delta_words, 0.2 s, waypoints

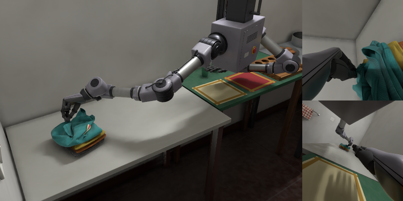R 412 841 1621, -47 80 -38, -76 -58 -29, 29, tips 55 104 74, 30 143 97, 5 154 102, -20 144 98, -44 122 85. L -427 786 1130, -31 70 -64, 93 10 -34, 0, tips 14 -40 126, 21 -51 126, 5 -44 124, -12 -43 56, -28 -40 51. Base. Camera 1703, -1 52 85, 100 2 0

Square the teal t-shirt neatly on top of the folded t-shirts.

R right 0 close 1i500500500m500500500r500499500l500500500 L right 4 away 4 ccw 1 open 1t503476491i499514494m500507495r500501500l500500500 B500500500
